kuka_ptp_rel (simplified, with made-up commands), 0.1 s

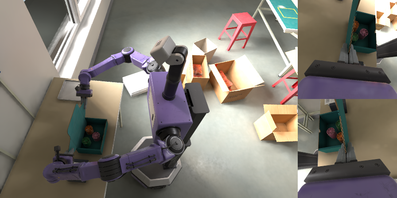R joints 59 58 111 91 98 66 -82, 552 -178 959, 13 73 -67, 99 -17 0, 7. L joints 106 18 25 58 40 -77 86, 604 123 959, -13 -73 -67, -99 17 0, 6. Torso joints 807. Base. Camera 274 530 2061, -13 -55 -82, -99 12 7

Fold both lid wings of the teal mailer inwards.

R: PTP_REL {A1 -0.72, A2 1.54, A3 0.02, A4 2.93, A5 -0.99, A6 -3.67, A7 5.31}
R: GRIP(0.1)
L: PTP_REL {A1 1.78, A2 0.97, A3 -0.64, A4 3.72, A5 -0.12, A6 4.08, A7 -1.05}
L: GRIP(0.0)
